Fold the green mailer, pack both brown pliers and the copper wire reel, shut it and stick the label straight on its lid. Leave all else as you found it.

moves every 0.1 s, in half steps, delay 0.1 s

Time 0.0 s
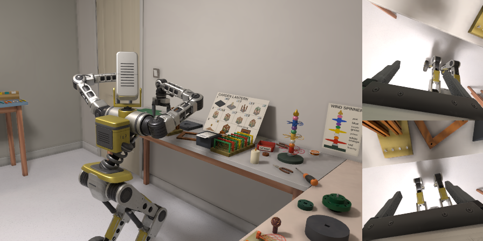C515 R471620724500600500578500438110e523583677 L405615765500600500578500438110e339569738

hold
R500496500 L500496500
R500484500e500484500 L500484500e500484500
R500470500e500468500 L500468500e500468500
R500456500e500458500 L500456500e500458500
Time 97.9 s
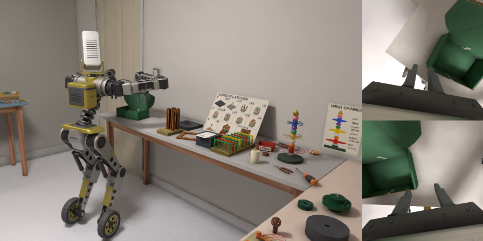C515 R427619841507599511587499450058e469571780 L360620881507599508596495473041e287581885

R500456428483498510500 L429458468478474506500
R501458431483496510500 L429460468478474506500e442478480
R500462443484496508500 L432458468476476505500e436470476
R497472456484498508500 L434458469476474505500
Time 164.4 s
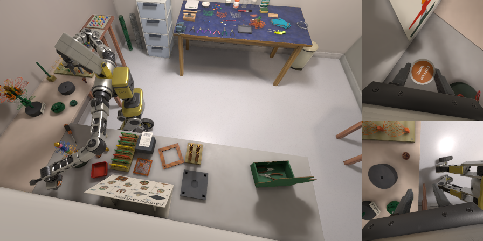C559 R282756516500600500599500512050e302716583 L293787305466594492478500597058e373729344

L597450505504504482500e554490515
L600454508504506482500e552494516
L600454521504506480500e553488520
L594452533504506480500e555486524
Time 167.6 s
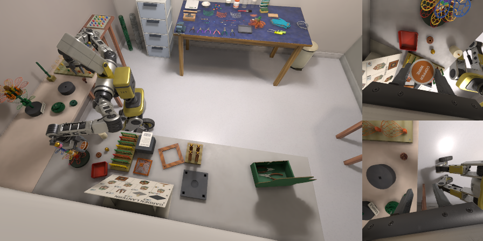C559 R286756516500600500599500512050e306716583 L346747352521598502492500600058e405699365

B476500501
B472500500
B469500500
B465500501
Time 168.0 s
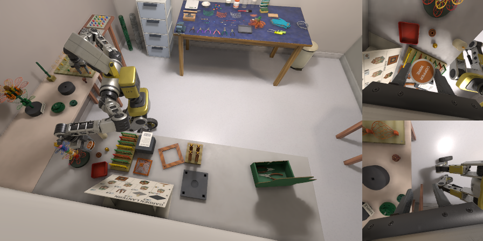C559 R296756516500600500599500512050e316716584 L356747353521598502492500600058e416699366

B462500501
B458500501
B455500501
B452500501
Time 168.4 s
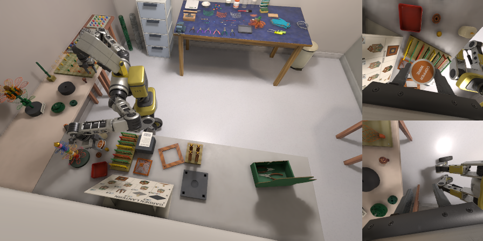C559 R312756518500600500599500512050e332716585 L373747354521598502492500600058e432699367

B449500500
B447500500
B444500501
B441500502
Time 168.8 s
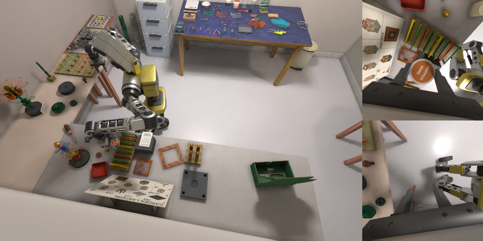C559 R334756519500600500599500512050e354716587 L395747356521598502492500600058e454699369

B438500501
B436500501
B435500501
B433500501
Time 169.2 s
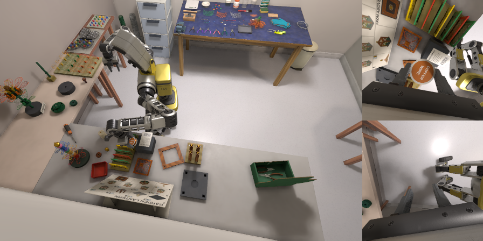C559 R360756521500600500599500513050e380716589 L422747358521598502491500600058e481699371

B431500501
B429500501
B428500501
B427500501
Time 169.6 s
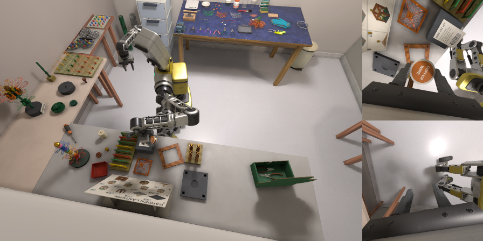C559 R390756524500600500599500513050e409716591 L452747360521598502491500600058e511699374

B426500502
B424499502
B424499501
B424500501
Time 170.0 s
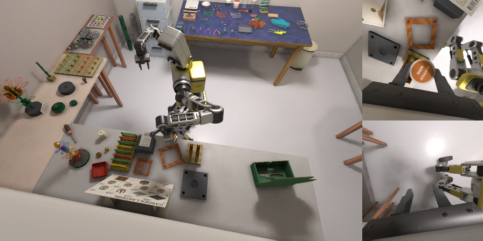C559 R422756526500600500599500514050e441716594 L484747363521598502491500600058e544699377

B424500501
B423500501
B423500501
B424500502
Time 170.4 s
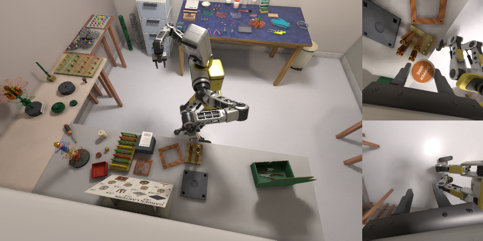C559 R459756530500600500599500514050e482716598 L522747367521598502490500600058e585699381

B424500502
B425500501
B426500501
B427500501
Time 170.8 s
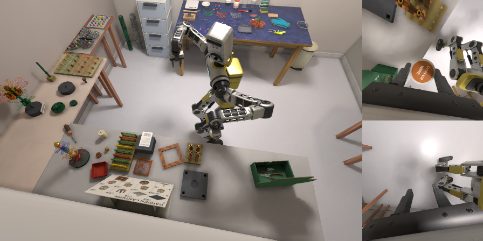C559 R488756532500600500599500514050e506716600 L551747370521598502490500599058e610699384

B428500501
B430500501
B432500501
B434500501
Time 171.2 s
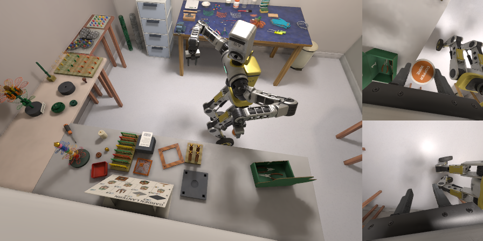C559 R519756535500600500599500515050e537716603 L583747373520598502490500599058e642699387

B435500501
B437500501
B439500501
B442500501
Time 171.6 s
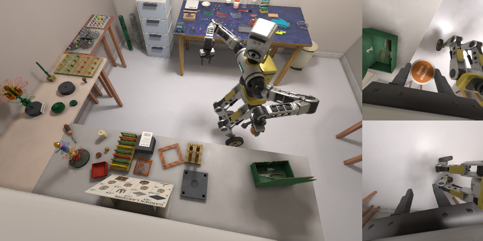C559 R547756538500600500599500515050e564716606 L611747376520598502489500599058e670699391

B445500501
B448500501
B451500501
B453500501
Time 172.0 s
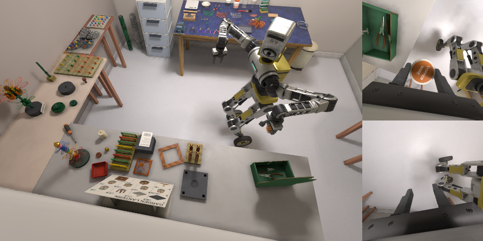C559 R573756540500600500599500515050e593716609 L639747379520598502489500599058e700699394

B456500501
B460500501
B463500500
B466500500
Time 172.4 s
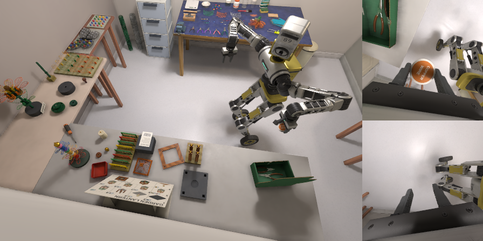C559 R590756542500600500599500515050e607716610 L655747381520598502489500599058e714699396

B470500501
B474500501
B477500500
B481500500
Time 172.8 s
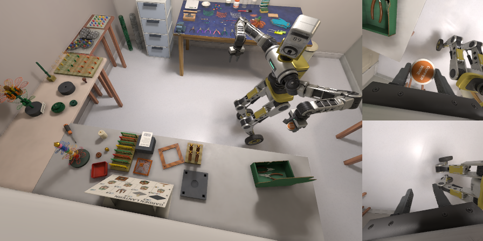C559 R603756543500600500599500516050e620716612 L669747382520598502489500599058e727699397

B485500500
B489500500
B492500500
hold
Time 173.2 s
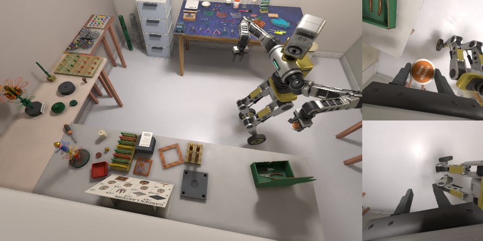C559 R610756544500600500599500516050e628716613 L676747383520598502489500599058e735699398

B500500502
B503500507
B506500514
B510500521
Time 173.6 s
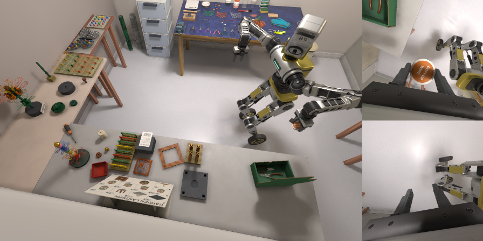C559 R610756544500600500599500516050e627716612 L677747383520598503488500599058e736699398

B513500528
B516500535
R499500498 L502500499 B518501541
B521501547
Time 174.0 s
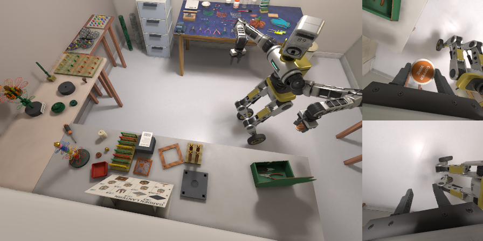C559 R600756534500600500597500526050e608716602 L683747380520598505478500598058e740699402

B524501553
L500498500 B527501558
B529502563
B531502568
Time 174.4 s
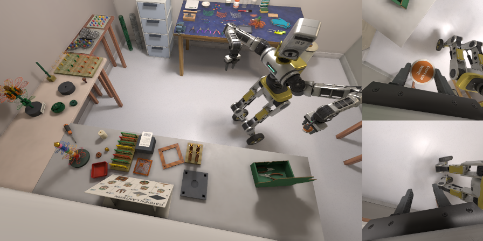C559 R588756518500600500592500539050e589716589 L692747378519598507465500594058e745699407

B533502572
B534502575
L500500500 B536503578
L502500499 B537503581
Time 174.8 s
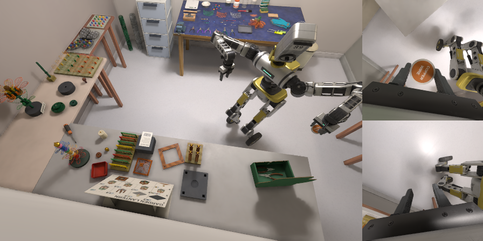C559 R575756492500600500582500558050e560716560 L706747376517598511446500584058e752699416

B538503583
B538503584
B538503584
B538503585
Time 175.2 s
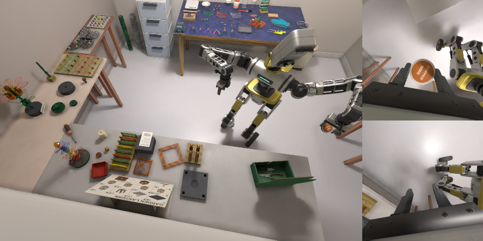C559 R566756458500600500565500576050e535716521 L722747378514598515427500568058e756699429

B539503584
B538503583
B537503582
R502500499 B536503580
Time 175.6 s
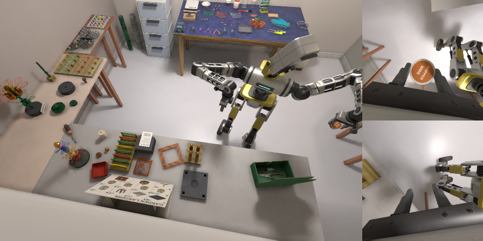C559 R567756417500600500541500591050e519716464 L739747386509598518410500544058e758699445

B535502577
B534502573
B532502570
B530502565
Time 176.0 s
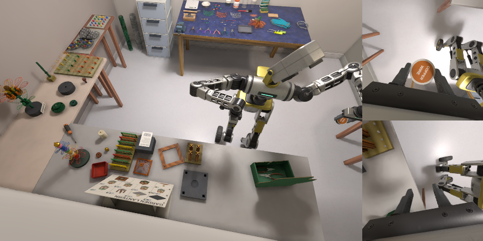C559 R575756390500600500521500598050e518716431 L750747394505598520403500525058e757699454

B528502561
B525501555
R498500501 L500500500502500499500 B523501550
B520501544
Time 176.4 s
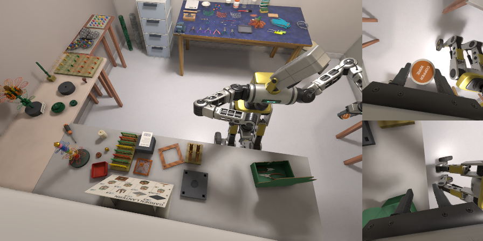C559 R589757364500600500501500600050e525716390 L759747403501598521400500505058e753699465

L499498498 B517501538
B514500531
B511500525
B508500518
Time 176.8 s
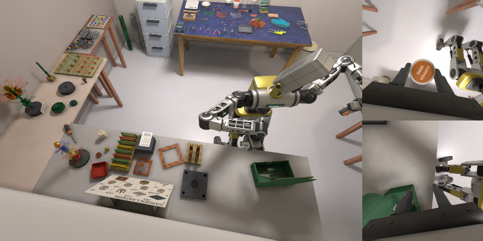C559 R597756353500600500491500600050e530716375 L762747409499598521400500495058e751699468

R499500503 L499500498 B505500510
hold
hold
hold
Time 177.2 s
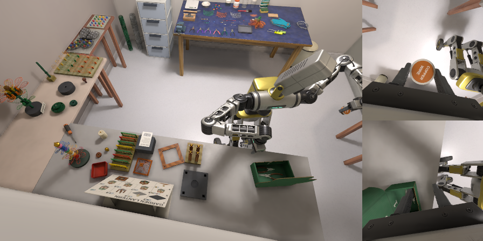C559 R600757350500600500487500599050e532717369 L763747410498598521400500492058e750699469

hold
hold
R499502492500504487464 L501526483487500498500
R498504482500506475500 L500556464474502498500
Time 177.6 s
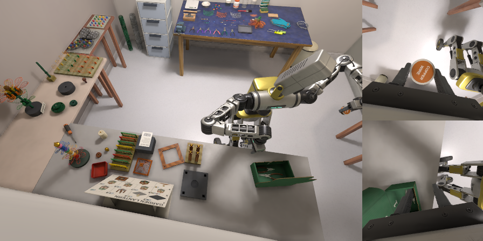C559 R600757349503600500489500599041e531717370 L763749409499598518400500492058e750700470

R497506473498508469500 L500578451468502498500
R497506472498508469500 L497588442468502498500
R494506470499508471500 L484586429467502496500
R493506468498506469500 L468574420467502496500
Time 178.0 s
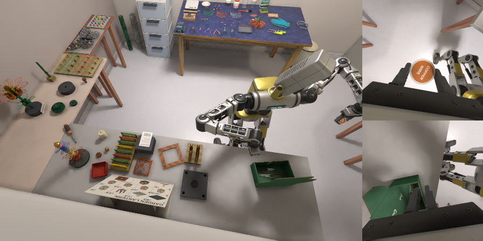C559 R599758344523597498494503600014e525722376 L763765399500600497400500493058e752705472

R493506467498506469500 L451552413468502498500
R493506467499508471500 L439532409468502498500
R495504468500508470500 L430518408468502498500
R493504468500508468500 L427514411472502499500e540532444
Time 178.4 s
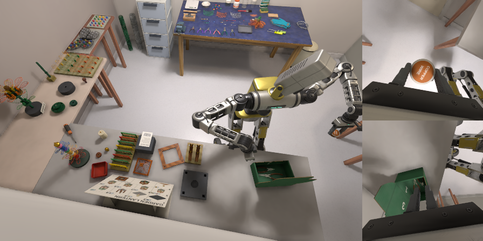C559 R598759336547588496501504600014e519727385 L750776377502596471400500495058e759711464

R493504468498508469500 L426512413
R493504468499508471500 L425512416
R493504467499508471500 L420512422498500501500
R491502467498508469500 L415508430
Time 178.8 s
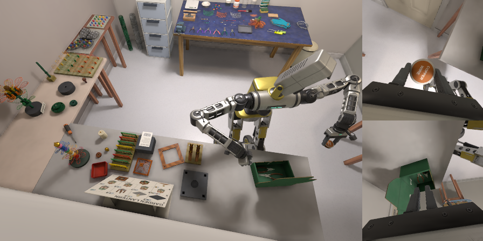C559 R596760329565576492508504600014e517730390 L734779359502594465400500496058e770723441

R492502469498508469500 L408504441
R491502467499508471500 L402502449
R491502467500508470500 L396500455e471570358
R492502469498508469500 L393498460e455556361
